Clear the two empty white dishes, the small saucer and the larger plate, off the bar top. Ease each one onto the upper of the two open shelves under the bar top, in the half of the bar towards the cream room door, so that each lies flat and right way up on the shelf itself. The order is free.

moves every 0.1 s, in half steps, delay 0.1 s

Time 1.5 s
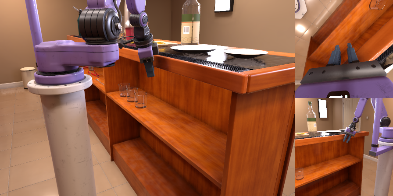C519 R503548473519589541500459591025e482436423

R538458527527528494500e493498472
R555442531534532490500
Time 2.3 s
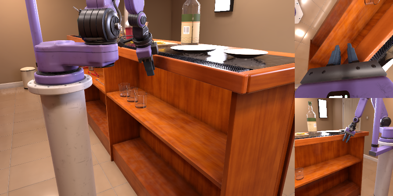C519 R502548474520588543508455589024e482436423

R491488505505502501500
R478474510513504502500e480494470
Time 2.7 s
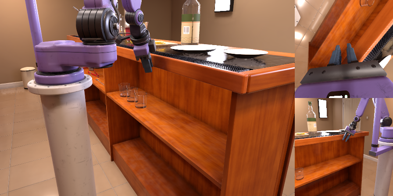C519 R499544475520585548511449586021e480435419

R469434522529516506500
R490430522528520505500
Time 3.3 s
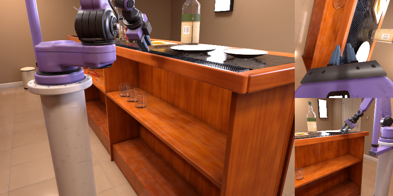C519 R500523481531569565530428562021e473430404

R585476495513530490500
R585488491512530489500
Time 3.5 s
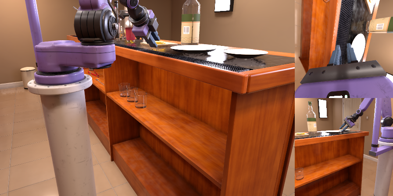C519 R509519481541564565535423554021e474430403

R580498487512530489500
R568502486510528490500
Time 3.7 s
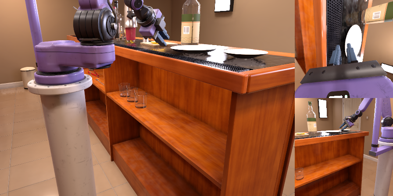C519 R519518480551560562537420546021e475431405

R547504489508520493500
R528504493504512495500
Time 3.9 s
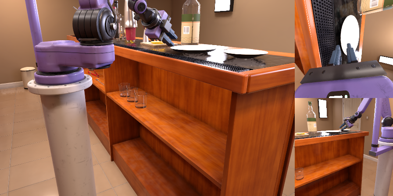C519 R525519479558556559539417540021e477432408

R512502498
hold
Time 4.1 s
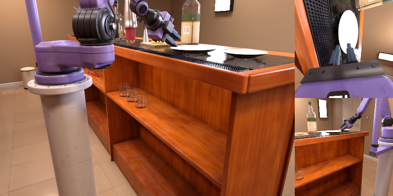C519 R528519478561554558539416537021e478433410

hold
R503508505
R509518511
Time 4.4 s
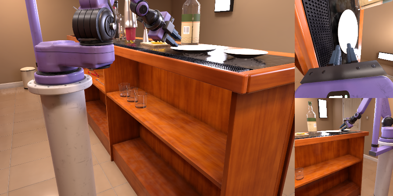C519 R528519478561554558539416537021e478433410

R513528515
R518532520
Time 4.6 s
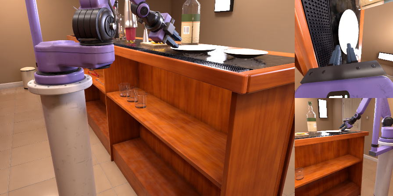C519 R529521479561554558539416537021e480434412

R519526521
R518516520
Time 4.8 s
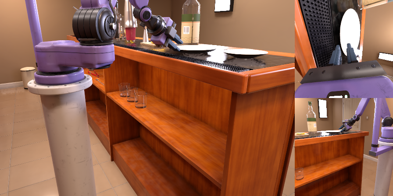C519 R531525481561554558539416537021e482436417

R517508518
R518502515
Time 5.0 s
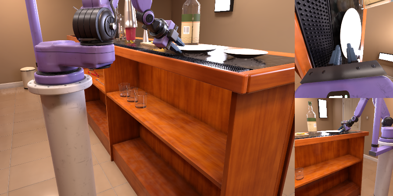C519 R533526484561554558539416537021e484438420

R514500513
R510500510
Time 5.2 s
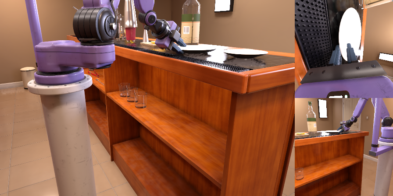C519 R535527485561554558539416537022e485438421

hold
hold
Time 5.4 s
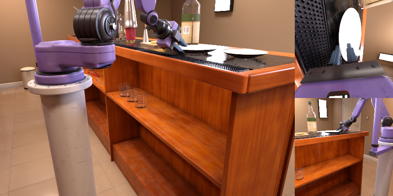C519 R536527487561554558539416537022e486439422

R501498502502500499478
hold
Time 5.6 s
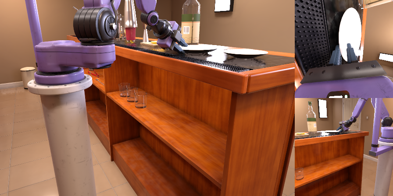C519 R536527487561554558539416537022e486439422

hold
hold
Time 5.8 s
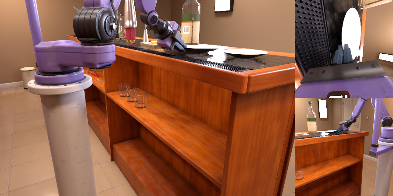C519 R536527487561553558539415537004e486439422

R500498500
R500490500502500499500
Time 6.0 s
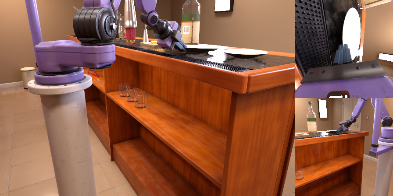C519 R536527487561553558539415537004e486439422

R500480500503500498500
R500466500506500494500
